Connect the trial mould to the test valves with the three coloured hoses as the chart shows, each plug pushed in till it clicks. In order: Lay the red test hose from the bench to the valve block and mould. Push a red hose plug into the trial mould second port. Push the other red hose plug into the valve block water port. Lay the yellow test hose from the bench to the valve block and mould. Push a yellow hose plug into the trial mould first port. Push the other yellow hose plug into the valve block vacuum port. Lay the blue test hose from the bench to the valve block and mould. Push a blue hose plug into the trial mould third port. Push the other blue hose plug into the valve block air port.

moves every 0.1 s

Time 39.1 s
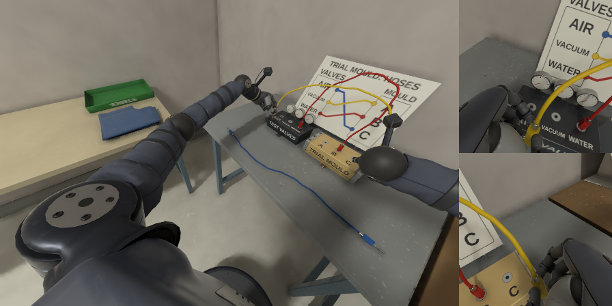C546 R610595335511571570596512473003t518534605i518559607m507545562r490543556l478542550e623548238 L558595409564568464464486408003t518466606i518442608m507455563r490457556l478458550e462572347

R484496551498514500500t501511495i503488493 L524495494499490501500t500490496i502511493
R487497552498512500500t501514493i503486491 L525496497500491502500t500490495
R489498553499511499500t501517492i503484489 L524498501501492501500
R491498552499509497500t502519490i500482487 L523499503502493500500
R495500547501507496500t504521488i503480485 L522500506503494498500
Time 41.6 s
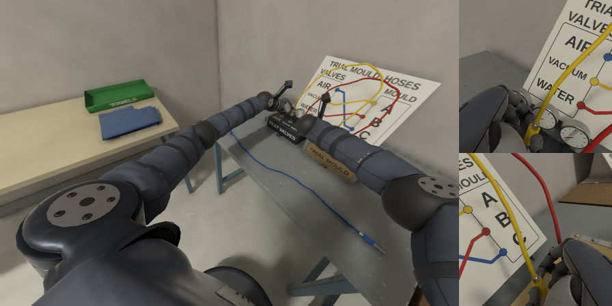C546 R608600375540560569586500449003t517534606i518559607m507545562r489543555l477542550e579558278 L581601414578560486482500402003t518466606i518442608m507455563r490457556l478458550e479576343

R499505500 L500505500
R499506500499500498500 L500505499502500499500
R498506501498500495500 L499506498504500499500
R497506501498500494500 L499506498505500499500
R497505501498500494500 L499506498505500499500
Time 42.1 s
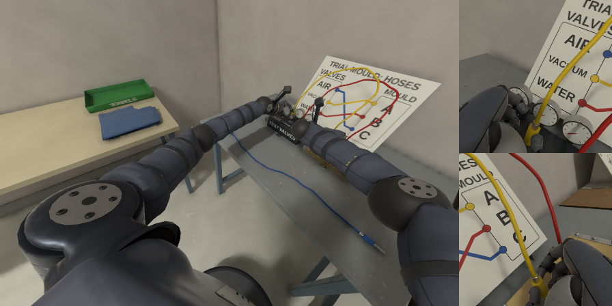C546 R608603376544559568586493449002t518535606i518559608m507545563r489543555l477542550e575561279 L581603414580560489482506402003t518466605i518442607m507455563r490457556l478458550e478579343

R499504500t502514493i503486492 Lt501489495i503513492
Rt502516491i504484490 L501504500501500500500t501486493i503515490
Rt502519489i504482488 L501504500t501484491i504517488
R500503500t502521487i504480486 Lt501481490i504519487
Rt502523485i505478484 Lt501479488i504521485
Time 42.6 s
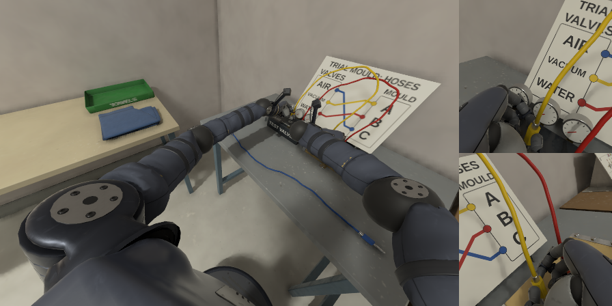C546 R608603376546558567586491449002t518535605i518559608m507545563r489543555l477542550e574562280 L581603414580560490482508402003t518466605i519442607m507455563r490457556l478458550e477580343

Rt503525483i506476482 Lt502477486i505523482
hold
hold
hold
hold
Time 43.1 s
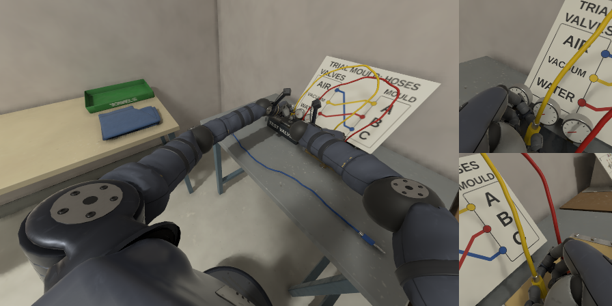C546 R608603376546558567586491449001t519536605i518559608m507545563r489543555l477542550e574562280 L581603414580560490482508402002t519465605i519442607m507455563r490457556l478458550e477580343

R500510501 L501511500
R501517501t501519488i504480487 L502518501t501482490i504519487
Rt500507497i502492497 L501518501t500494497i501507496
Rt498499501i500500501 L501511501t500501500i500499500
R500510502t498497501i499502500 L501507501t500503500i500498500
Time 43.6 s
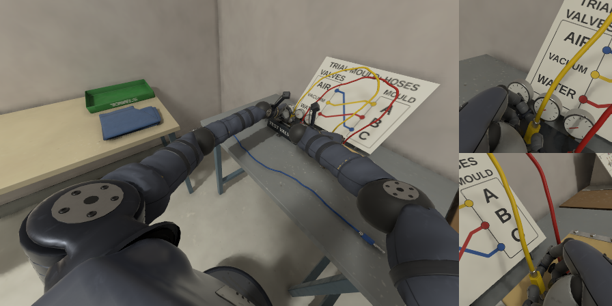C546 R608606376546559567586491450003t520535605i519560609m507545563r489543555l477542550e572564280 L582607414580560490482509402004t519466605i519440607m507455563r490457556l478458550e478581343

R501501501t498496501i499503499 L500502501t499504501i500497500
R500495499t499496500i499504499 L499496500t500505502i500496500
R500495499t499494502i499505500m500499505r500498504l500500503 L500495500t499505501i499495500m500501505r500502504l501502502
R500492499496498502500t499496501m500499506r501496505l501498503 L500490500500500504500t499503500m500502507r500501503l500502505
R500486499493496504500t499504501i500496500m499499511r501497510l502497509e512491497 L500485500501500508500t499495500i500504500m500501511r500502510l501502509e500483506
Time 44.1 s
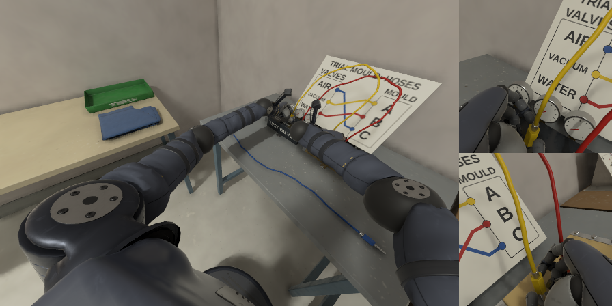C546 R607604375543562566587491451012t518528607i517565608m507544568r490540559l478541553e574562279 L581604413577563490482507402012t518472606i518435607m507456568r490459559l478460554e477580342

R501483498491495505500 L498483499502499510500t499495500i500505500
R500487498491495505500i501495500m500500505l501499505 L498486498502499509500
R499492500495497503500i501495500 L499492499501500506500t500498500i501505500l500500501
Ri501495500
Rt500501500i500495500 L500500500t500498500i500505500
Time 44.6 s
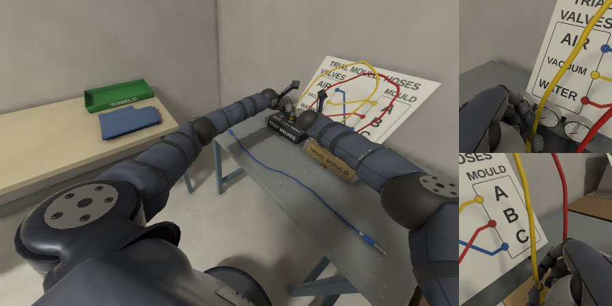C546 R607599375536570561590492457002t518534607i519557608m506543574r490540566l479539560e578558278 L580599414570571492482508402002t518466606i519443608m507456574r490460566l479461560e478573345

Rt500502497i500496497 Lt500497500i500505500
Rt502513491i503488491m500500497r500501498l500500498 Lt500497500i500505500
R500501499t503523485i505481485r500500497 L500501500t500497500i501505500
R500501500t503523485i505480486m500500497r500500497l501500497 L500503500t500496500i500501500
R501501499m500500497r500500497 L501506499t501492495i502508495m500500499r500500499l500500499
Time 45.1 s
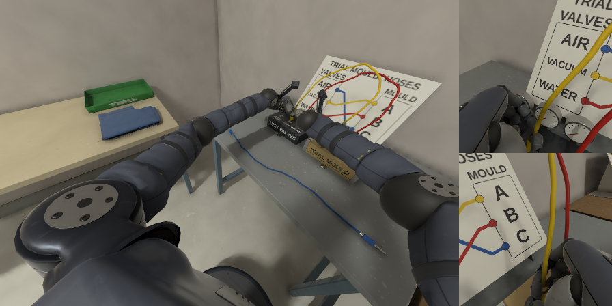C546 R607599375536570561590492457000t519540603i520551604m507543571r490540563l479539558e578558278 L580599414570571492481508402000t518465607i519446609m507456574r490460566l479461560e478573345

R501504499t502520487i504482488m500500497r500500497l501500497 L501513500t502482489i504517488m500500497r500500497l501500497
R502508500t503522484i505480485m500500497r500500497 L502519501t504475481i506524480
R503513501t503523483i505479483m500500497r500500497l500500498 L502525502t503475482i505524481m500500497r500500497
R503518502499500501500t503524482m500500497r500500497l500500498 L501529503m500500497r500500497l501500497
R503524502i505478482m500500497l500500498 L501530504t503476485i505523484m500500497
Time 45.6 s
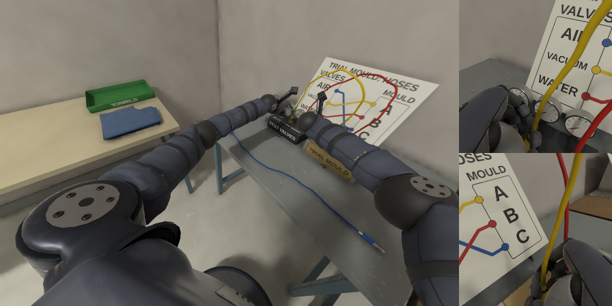C546 R608600377536569562590492457000t519540605i520550606m507544566r491540559l479539553e578559280 L582604415571570493481509402000t518462604i519446606m507456570r490460562l479461556e481576345

R503529502m500500497r500501498l500501498 L502523504m500500497r500500497
R503532503m500501498 L502523504m500500497r500500497l500500498
R502536502m500501498l500501499 L502524504i505524484m500500497l500500498
R501535502m500501499r499501499l500501499 Lm500500497r500499497l500499498
Rt501525481i505478481 Lm500500497
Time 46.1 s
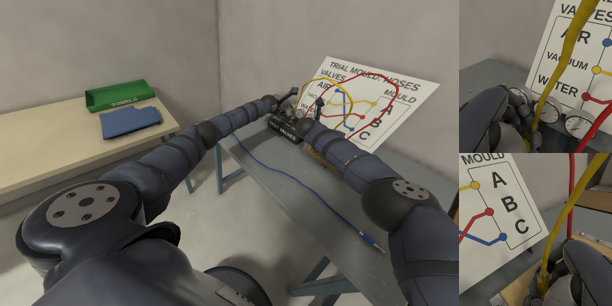C546 R609607377535571561590492457000t521540606i520549607m507545562r490541557l479541552e574563281 L582604415572570493481509402000t519463603i520447604m507456566r490460558l479461553e482576344

Rt501526480r499501499l500501499 Li505522486l500499499
Rr500502499 Lt503476487m500499498r499499499l500499499
Ri505478480
Lr499499499l500499499
Rt502526479i506478479 Lr500498499
R501507499t500520486i504483485m500500502r500500501l500500501 L499517501
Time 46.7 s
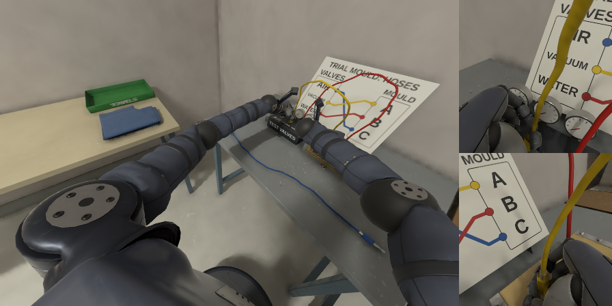C546 R609607377536570562590492457000t521541606i520549607m507545563r490543556l478542551e574563281 L582604415571570493481509402000t519463603i519447605m507455563r490458556l478459551e482576344

R501504499t497504495i500500495m500499505r500497503l501497503 L498511501
R501503499t496490500i498515500m500499509r500498508l501498505 L498507500
R501502499t496486501i498518501m500499507r500499505l501498507 L498504500t503475486
Rt494484502i498515502m500500506r500500504 L499504500t503475485i505523484
Rt494489501m499500505r500500502 Lt503475484
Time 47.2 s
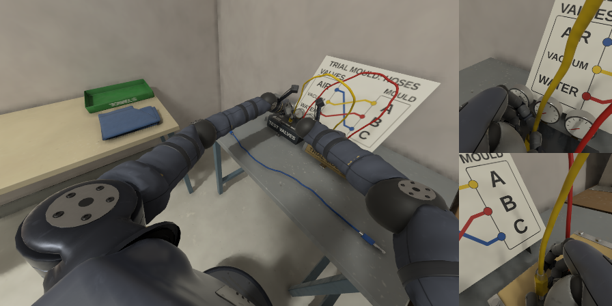C546 R608607376535571561590492457015t517526608i517567608m507544571r490541563l479539558e575562279 L581603414570571492481508402000t518463605i519447607m507455563r490457556l478459551e479575344

Rt497495499m499500506r500500502l500500502 L500505500i505523482
Rt500501499m500500504r500500502
R499497500500501501500t502503499r500500502
R498492499501502502500m500500499 Li505523482
R498489499502503503500
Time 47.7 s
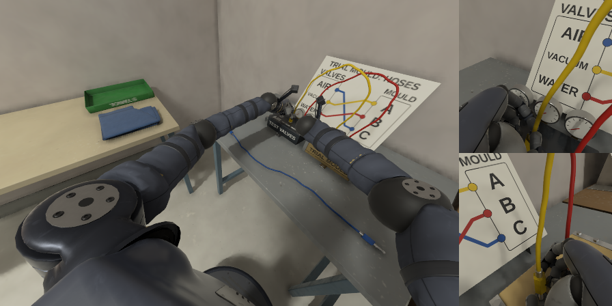C546 R608606376535571561590494456016t517525607i517568608m506544575r490541566l479539560e576561279 L581603414570571492481508402000t518463605i519447607m507455563r490457556l478459551e479575344

R498489499502503503500t500501500
R497490498502503503500
R498490498502502503500
R499493499501501502500
R500497500500501501500
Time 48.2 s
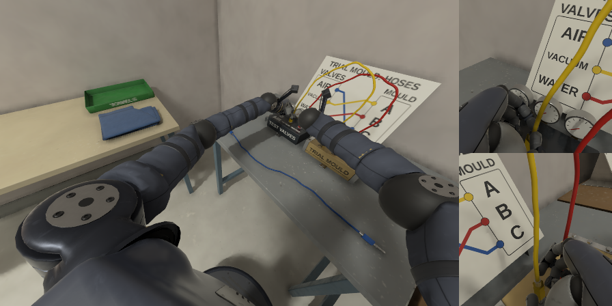C546 R607600375534570562588500452015t517526607i517568608m506543574r490541566l479539560e578558279 L581603414570571492481508402000t518463605i519447607m507455563r490457556l478459551e479575344

hold
hold
hold
hold
R500502501i499500501
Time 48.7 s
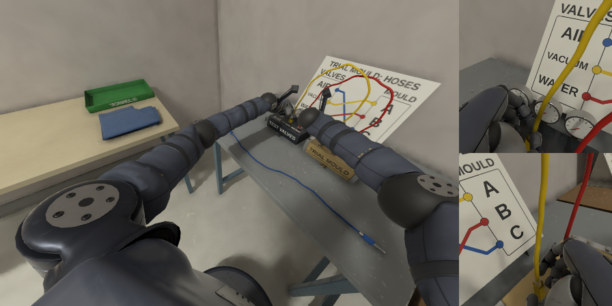C546 R607600375534571562587500451015t517526607i517568608m506543574r490541566l479539560e577558279 L581603414570571492481508402000t518463605i519447607m507455563r490457556l478459551e479575344

hold
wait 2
Ri500499499
hold
hold
R502501500t500505500i500494500
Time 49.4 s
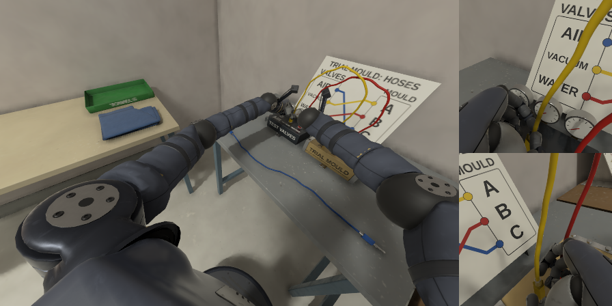C546 R607600375534571562587500451014t517526607i517567608m506543574r490541566l479539560e577558279 L581603414570571492481508402000t518463605i519447607m507455563r490457556l478459551e479575344

R503500499i500495500
Ri501495500
Ri501495500
Rt500501500i500495500
Rt500502500i500495500
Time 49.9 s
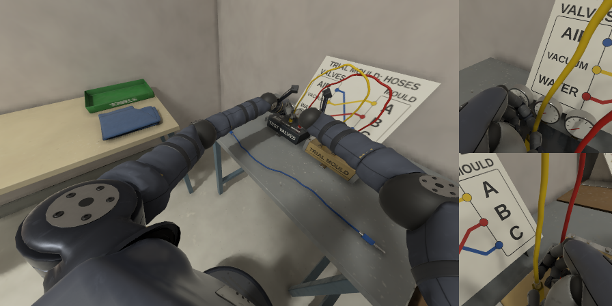C546 R607600375534571562587500451005t517531607i518560608m506543574r490541566l479539560e578558279 L581603414570571492481508402000t518463605i519447607m507455563r490457556l478459551e479575344

Rt500503500i500495500
Rt500504500i500500499
R499501502t501504498i501495497l500500499
R498503503t502514491i503486490m500500497r500500498l500500498
R498506502t503522485i505477484r500500497l501500497
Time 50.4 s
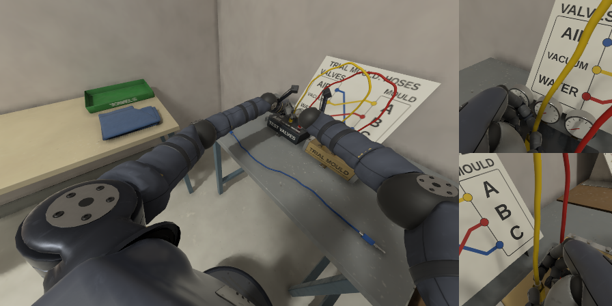C546 R607600375534571562587500451002t518534606i519558608m506543574r490541565l479539559e577558279 L581603414570571492481508402000t518463605i519447607m507455563r490457556l478459551e479575344

R499509501t502524483i505476481m500500497
R499513500t502521486i504482487m500500497r500500497l501501497
R499517498m500500497r500500497
R499522499m500500497l500500498
R499528499t497495503i499501504m500500505r500500505l500499504 Lt503477485i505522484
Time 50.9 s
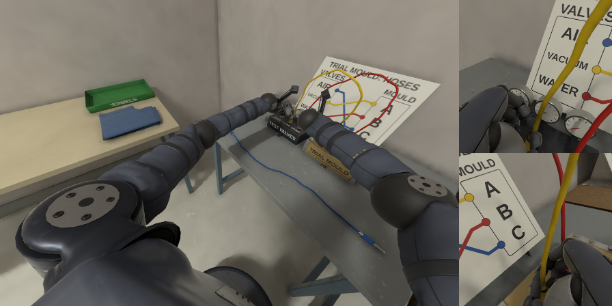C546 R608601376535569563587499451000t520540603i520550604m506543568r490541561l479540555e575559280 L581603414570571492481508402000t518463605i519447607m507455563r490457556l478459551e480575344

R498532499i499500503 Lt502479487i504520486
R498536499 Lt502482489i504518488m500500501r500500501l500500501
R497537499i499500504 Lt502484491i503516490m500501502
Ri499501504 Lt502487493i503514492r500501502l500500502
Lt501490495i502511494m500501503r500501502l501501502
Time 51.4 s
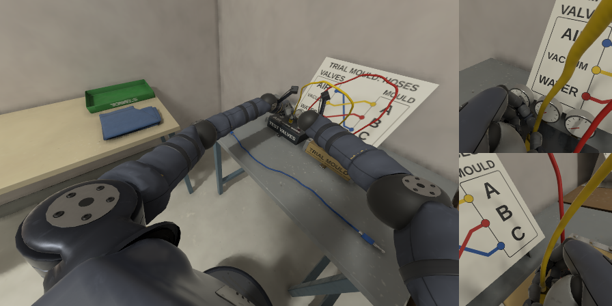C546 R609601377536569563587499451000t520536603i520548603m506543574r490541566l479539559e575560281 L581603415571570493481508402000t518463606i519447608m507456564r490457557l478459552e481575345

R503504504500500500500t498504501i499501503r500500499 L503505504t500493497i501508496m500500503r500501503l501501502
Rt499514495i501493498m500500497r500500497l500501498 Lt500496498i501505498m499500503r500501503l501501502
R503506503501500499500t502524486i504484489l500500497 Lm499500503r500501503l500501503
Rt503525483i505480483m500500497r500500497l501500497 Lt500494498i501505498
Rm500500497r500500497l501500497 L501505500500500500500i501506498m500500502
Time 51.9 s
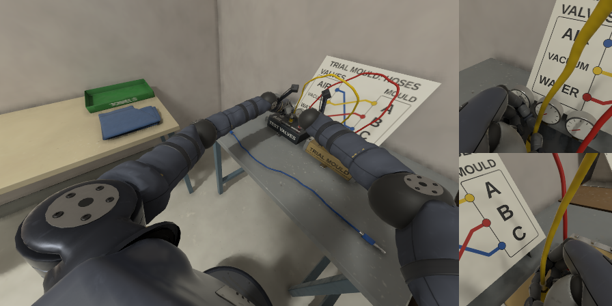C546 R609601376536569563587499451000t519539605i520549606m506543571r490541563l479539557e575559280 L581602414570571492481508402000t518465606i519447608m506456569r490459562l478460556e480575344

Rt502525482i505479482m500500497 Lt500493497i501507497
Rt503525482m500500497r499500497l500500498 Lt500492497
Rm500500497r499500497l500500498 Li501508496
Rt503525481m500500497l500500498 Lt501491496
Rm500500497r500501497l500501498 Lt501490496i502509496
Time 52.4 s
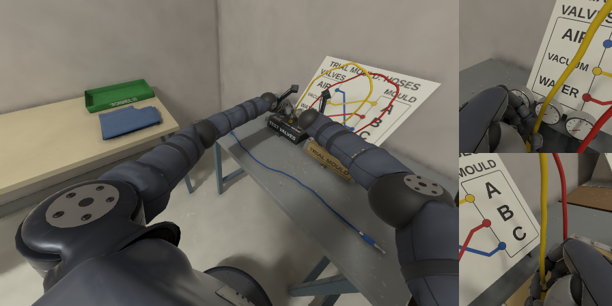C546 R609601376536569563587499451000t519540606i520549607m506544566r490540559l479539553e575559280 L581603414571570493481508402000t518465606i519447608m506456569r490459562l478461556e480575344

Rm500500497 Lt501490495i502509495l501500499
Rm500501498l500501499 Lt501489495i502510495m500500499r500500499
Rm500501498r500501499l500501499 Lt501488494i502510494
Rm500501499 Li502511494
Rr500501499l500501499 Lt501487494l500499500
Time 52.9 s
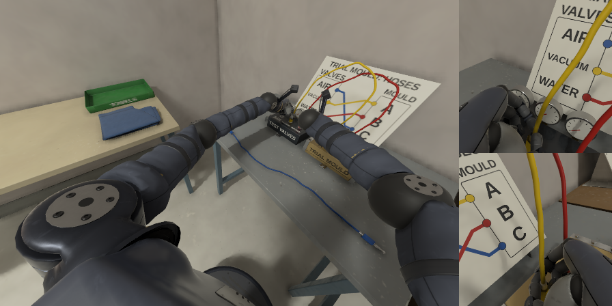C546 R609601376536569563587499451000t519540606i520549607m506545563r490542557l478541551e575559280 L581603414571570493481508402000t518465606i519447607m506456569r490459561l479461555e480575344

Rr500501499 Li502512493m500500499
R501503501t502522484i504482484m500500501r500501500l500500501 Lt501486493i502512493r500499499l500499499
R500501501499500502500t500510493i501495494m500500502r500498502l501498502 Li502513492
R500500501499499502500t498492500i498512500m500499506r500498505l501498505 Lt501485492
Rt498487501i498518501m500497509r500498508l501498507 Li503514492
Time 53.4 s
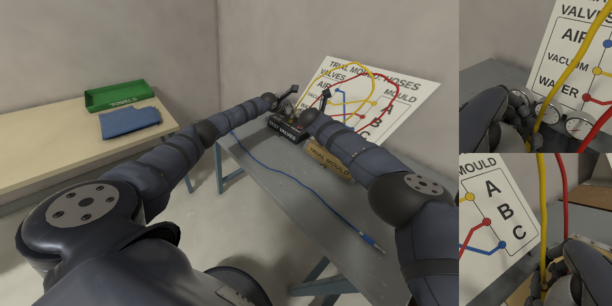C546 R608601377535570562587500451000t519541605i521550606m506545564r490541558l478540552e575559280 L581603414571570493481508402000t518464606i519448607m506456568r490458560l479459554e480575344

R501500500t498486503m500498508 Lt502484491i503514491m500500499
R499500500t499488503i498509501m500500506r500500504 Lt502483491r500500499
R499500500t499495500r500500502l500500502 Li504515491
R499502499t500499499i499501500 Lt502482490i504516490l500500499
R499504498 Lm500500499
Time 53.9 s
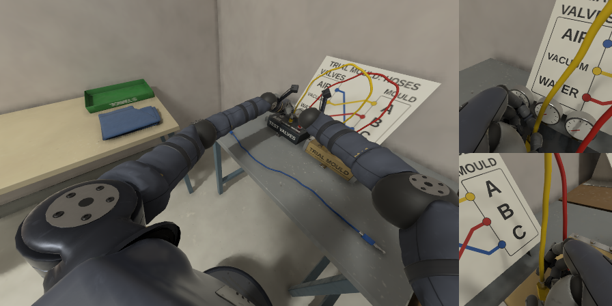C546 R608600376534570562588500452016t517525607i517568607m506543574r490540566l479539560e576558280 L581603414571570493481508402000t518464606i519448607m506456567r490458559l479459554e480575344

R498505498 Lt502481489i504516489
R499506499 Li504517489r499500499
R499506500 Lt502480488i504517488
R500505500 Li504518488
Lt502479487i504518487m500499499r500499499
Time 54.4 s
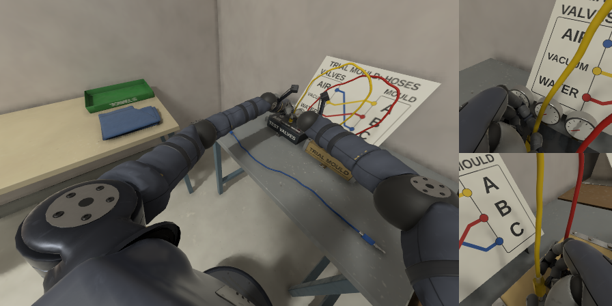C546 R607603375534570562588500452015t517526606i517568608m506543575r490540566l479539560e577559279 L581603414571570493481508402000t518464606i519448607m506456566r490459559l478459553e480575344

Li504519487l501500499
Lt502478486i504519486
Lt503478486l500499499
Lt503477486i505520485m500500499
Lt503477485r500500499
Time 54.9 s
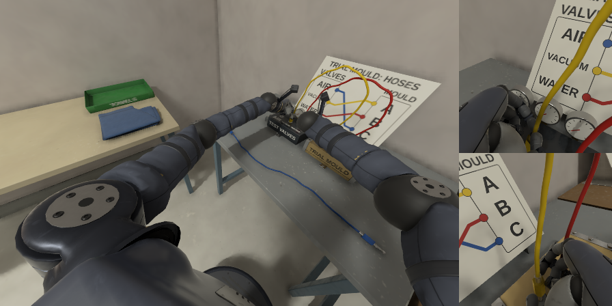C546 R607603375534570562588499452015t517526606i517568608m506543575r490540566l479539560e577559279 L581603414571570493481508402000t518464606i519448607m506455565r490458558l478459552e480575344

Lt503476485
Ri499500501 Lt503476484i505521484
Lm500500499
Lt503475483i505522483r500499499
Ll500500499
Rt500503500i500495499 Lt503474482i505523482
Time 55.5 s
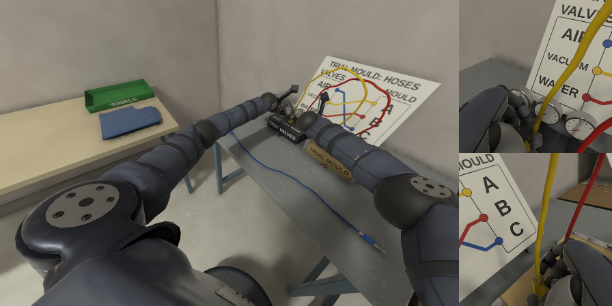C546 R607603375534570562588499452015t517526606i517569609m506543575r490540566l479539560e577559279 L581603414571570493481508402000t518464605i519448607m506455563r490457557l478458552e480575344

Rt500505500i501494499
Ri501494499
Ri500495500 Lm500500499
Ri500495500
Rt500501500i500495500
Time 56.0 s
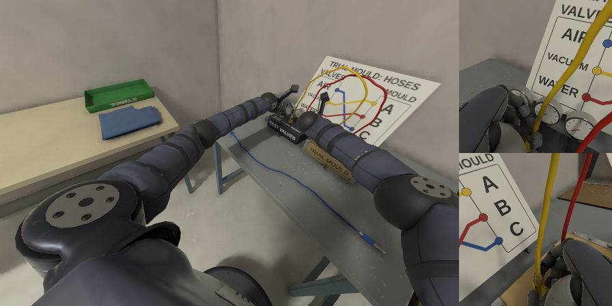C546 R607603375534570562588500452006t517531606i518561608m506543575r490540566l479539560e577559279 L581603414571570493481508402000t518463605i519448607m506455563r490457556l478458551e480575344

Rt500503500i500495500
Ri500499500
Rt501508496i502492495m500500498r500500499l500500499
Rt502518490i504483488m500500497r500500497l501500497
Rt504525483i506476481m500500497
